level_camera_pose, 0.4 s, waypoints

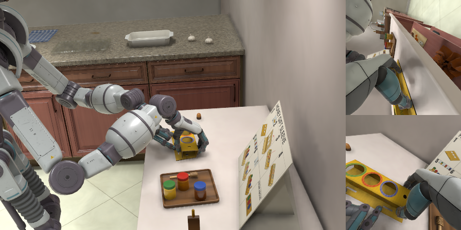R 3 916 1487, -10 99 8, 99 9 12, 61, tips 22 20 153, 29 101 154, 6 101 154. L -73 938 1597, 73 68 9, -12 -1 99, 63, tips 18 -3 154, 18 -119 154, 9 -54 82. Camera 1815, -3 45 89, 100 7 0
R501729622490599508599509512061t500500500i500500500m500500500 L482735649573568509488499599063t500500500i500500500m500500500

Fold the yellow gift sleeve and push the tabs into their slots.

R499731622487599507599513512047t502524496i500480498m500488498 L482739650571570513488494599068t503506500i503501501m500500504
